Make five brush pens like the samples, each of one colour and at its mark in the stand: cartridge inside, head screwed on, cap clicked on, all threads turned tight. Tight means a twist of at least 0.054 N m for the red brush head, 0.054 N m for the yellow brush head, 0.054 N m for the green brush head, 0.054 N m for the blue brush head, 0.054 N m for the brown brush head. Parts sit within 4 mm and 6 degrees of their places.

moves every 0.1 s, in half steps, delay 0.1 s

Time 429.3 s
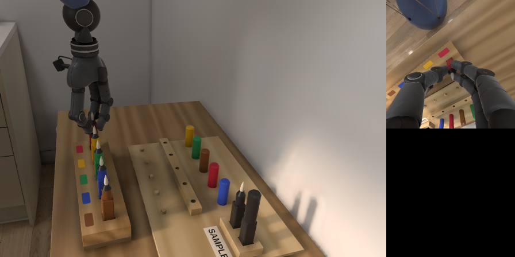C528 R440605438500600500548500588003t500485677i515509676m485511677e455477339

R498500504500546500500t500503500i500492497m500486494e506514496
R498498502500518500500t500504499i500489495m500485493
R498498502500504500500t500509497i500487494m500485493
Rt500513495i500486493
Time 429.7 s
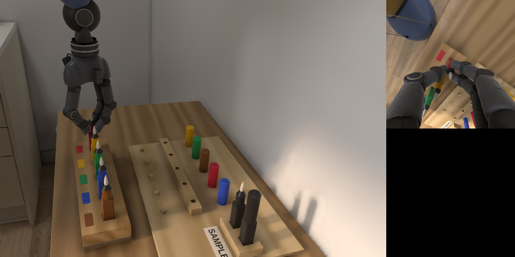C528 R439605438500600500566500575003t500481679i515507676m485506676e456478339

Rt500515494i500488494m500488494
Rt500507497i500495497m500495497
Rt500499500i500501500m500501500
Rt500498500i500502500m500502500
Rt500497500i500503500m500503500
Rt500496500i500504500m500504500
Rt500494499i500511501m500511501
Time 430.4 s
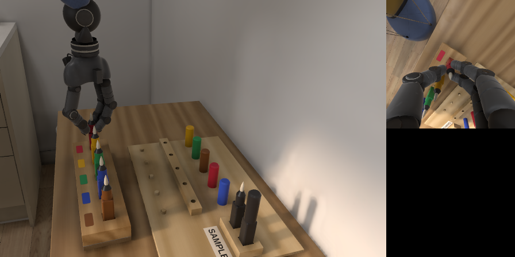C528 R440605438500600500565500576008t500479678i515510676m485509676e456478339

R498498502500476500500t500497499i500513502m500514502
R498498502500444500500t500499499
R498498500500422500500t500501499i500504501m500505501e492484505
R498498500500412500500
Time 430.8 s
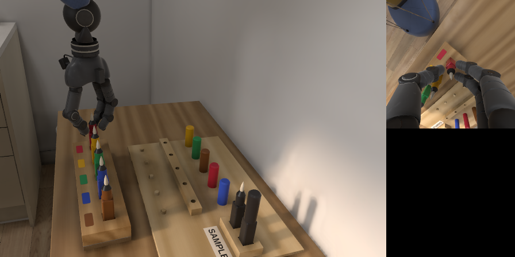C528 R440605438500600500542500591025t500475677i515522678m485522678e455476339

R498498502500406500500e490478507
R500498502500404500500t500501500
R500496502500404500500e487478511
R498498502500404500500
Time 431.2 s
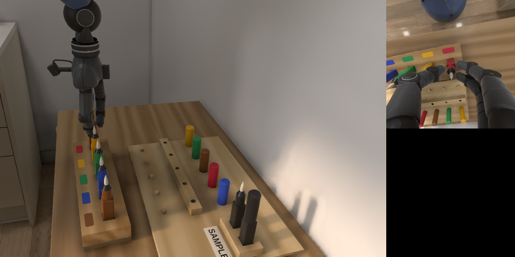C528 R440605438499600500472500596024t500476677i515522678m485523678e452470341

R498498502500404498500
R498498500500404500500e487478511
R500498502500404500500
R498496504500404500500e487478509
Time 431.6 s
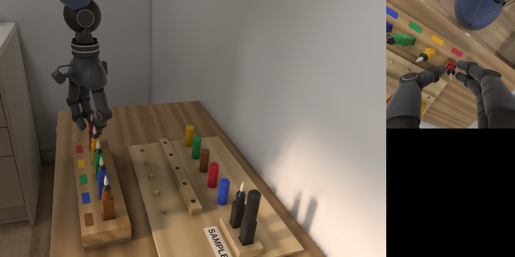C528 R440605438499600500415500552023t500477677i515522678m485523678e449465343

R498498502500404500500
R498498502500404500500e485474511
R498498502500404500500
R498496504500404500500
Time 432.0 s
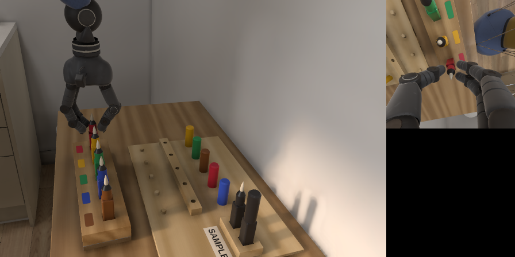C528 R440605438499600500402499482023t500477677i515522678m485523678e446460346

R498498502500404500500e485478509
R498498502500404500500
R496498502502404500500e483476513
R498498502502404500500
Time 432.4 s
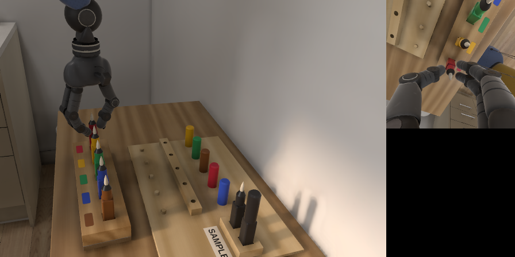C528 R440605438499600499439499421023t500477677i515522678m485523678e442454349

R498498502500404500500
R498498502500404498500e483480515
R498496502500404500500
R496496502500404500500e481478515
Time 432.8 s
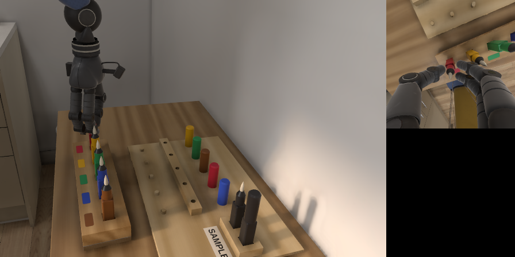C528 R440605438500600500508500400023t500477677i515522678m485523678e438449353

R498496502500404500500
R498498500500406500500e481478517
R498498502500404500500
R496498502500410500500
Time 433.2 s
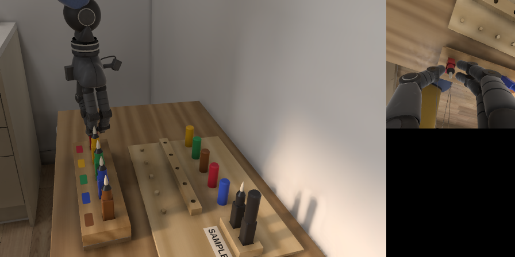C528 R440605438500600499566500425023t500477677i515522678m485523678e434445356

R498498502500422500500e485484513
R498498502500444500500
R498498500500474500500
hold
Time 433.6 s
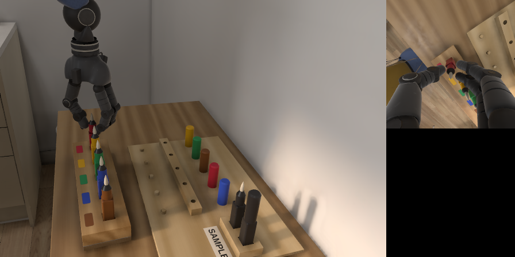C528 R439605438500600499597500475023t500477677i515522678m485523678e430441359

R498498502500500500500
hold
Rt500509500i500489499m500490499
hold
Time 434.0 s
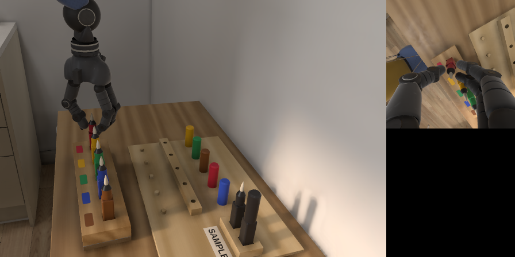C528 R439605438500600500597500476023t500477677i515522678m485522678e430441359

Ri500489498m500490499
Rt500504500i500489497m500490498
Rt500505499i500487496m500489498
Rt500508498i500487495m500488497
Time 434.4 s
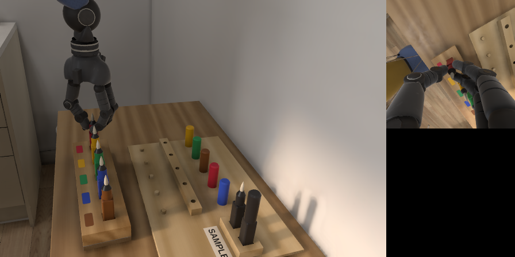C528 R439605438500600500597500476006t500483678i515511677m485512677e430441359

Rt500511496i500486493m500487495
Rt500515494i500485493m500485493
Rt500518492i500486493
Rt500521490i500486493
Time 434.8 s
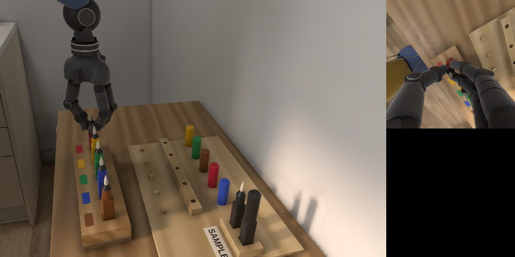C528 R439605438500600500597500476003t500482678i515507676m485508677e430441359

hold
hold
R498498502500532500500
R498498502500566500500e517516485
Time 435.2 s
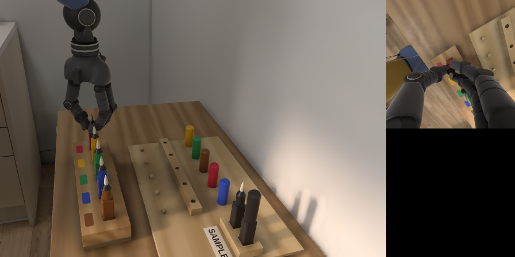C528 R439605438500600500596500473002t500483677i515507676m485509677e431442358

R500498502500584500500
R500498502500592500500
R498498502500594500500e523526481
R498500502500596500500
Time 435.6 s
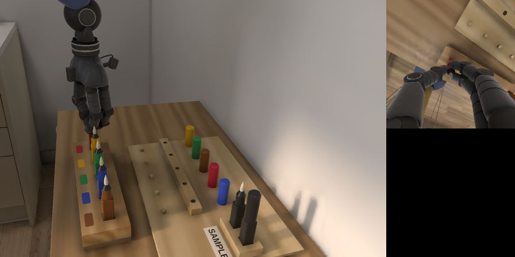C528 R440605438499600500567501426002t500483677i515507676m485509677e435445355

R498498504498596498500
R500498502498596498500e521526487
R500498502500596500500e519524485
R498498502500596500500
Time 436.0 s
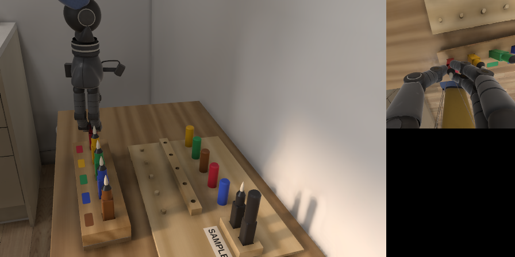C528 R440605439500600500500500400002t500483677i515507676m485509677e439450351

R498498502500596500500e521528487
R500500500498596500500
R498500500498596500500e519528487
R498498502500596500500
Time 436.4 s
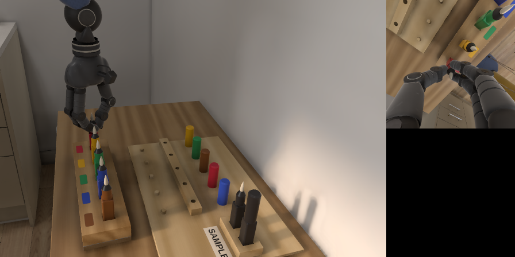C528 R440605438499600500427499432002t500483677i515507676m485509677e444457347

R498498502500596500500t500504499i500499499m500497498e517526487
R498500502498596500500t500506498i500498498m500495496
R498498502498596500500t500509497i500496498m500493496
R498498502500596500500t500512496i500493497m500490495e517528487
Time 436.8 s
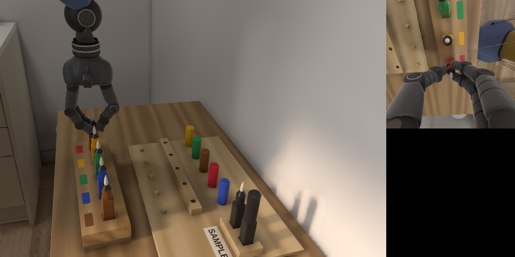C528 R440605438500600500400500499004t500483678i515509676m485510676e448463344

R498500500500596500500t500515494i500490496m500487493
R496498500500596500500t500517493i500488496m500486493e513526491
R496498502500596500500
R498498502500596500500
